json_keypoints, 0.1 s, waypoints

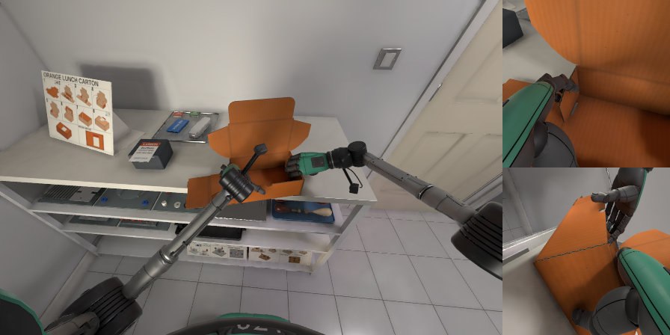R 569 -123 930, 43 42 -80, -36 89 28, 11, tips 14 32 125, 21 58 124, 4 58 125, -12 58 121, -27 61 109. L 506 44 958, 39 -40 -83, -67 -74 4, 96, tips 14 33 111, 21 -122 113, 4 -128 112, -12 -124 110, -29 -120 90. Base. Head 3 43. Camera 92 5 1426, 71 4 -70, 6 -100 0
{"right": {"points": [517.4, -174.1, 1025.9, 574.9, -137.3, 926.0, 563.6, -109.6, 934.6], "thumb": [14.0, 31.7, 125.0], "index": [21.2, 57.9, 124.5], "middle": [4.1, 57.8, 124.7], "ring": [-12.4, 58.1, 121.5], "little": [-27.5, 60.5, 108.9]}, "left": {"points": [459.5, 92.2, 1057.8, 467.2, 1.2, 960.8, 545.2, 87.0, 955.8], "thumb": [14.3, 33.0, 110.5], "index": [21.3, -122.1, 113.4], "middle": [4.4, -128.0, 111.8], "ring": [-12.0, -124.0, 110.1], "little": [-29.2, -119.6, 89.9]}, "base": [0.0, 0.0, 0.000], "head": [0.058, 0.752]}

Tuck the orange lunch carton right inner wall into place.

{"right": {"points": [516.8, -172.7, 1017.2, 572.0, -131.6, 918.4, 564.7, -113.8, 923.8], "thumb": [16.1, 42.6, 121.2], "index": [21.1, 55.6, 123.9], "middle": [4.1, 57.7, 124.3], "ring": [-11.9, 58.1, 121.6], "little": [-26.7, 59.5, 109.0]}, "left": {"points": [461.5, 93.5, 1052.5, 466.1, -0.2, 957.8, 544.4, 84.9, 948.4], "thumb": [14.9, 30.5, 112.4], "index": [8.3, -137.2, 99.4], "middle": [11.3, -92.4, 119.7], "ring": [-12.0, -123.6, 110.7], "little": [-29.2, -119.7, 89.7]}, "base": [0.0, 0.2, 0.001], "head": [0.048, 0.746]}
